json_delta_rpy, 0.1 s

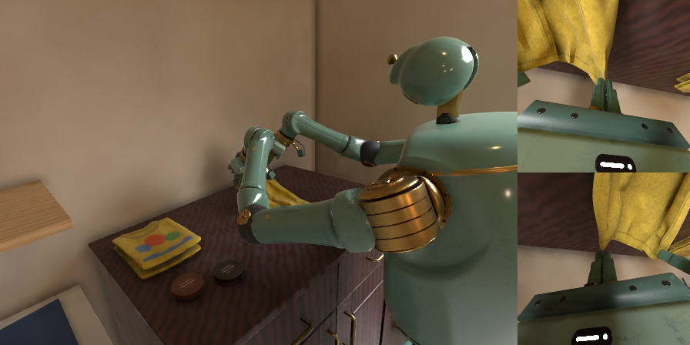R 696 -68 114, 47 35 -81, -59 81 1, 2. L 675 80 107, 61 -3 -79, 5 100 0, 2. Base. Camera -73 672 487, 69 -64 -35, -70 -72 -6

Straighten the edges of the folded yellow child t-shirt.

{"right": {"position": {"x": 5.0, "y": 0.1, "z": -8.8}, "rotation": {"roll": -0.6, "pitch": 0.7, "yaw": -1.0}, "grip": 0.03}, "left": {"position": {"x": 4.8, "y": 0.4, "z": -7.4}, "rotation": {"roll": 0.0, "pitch": 0.9, "yaw": 0.1}, "grip": 0.00}}
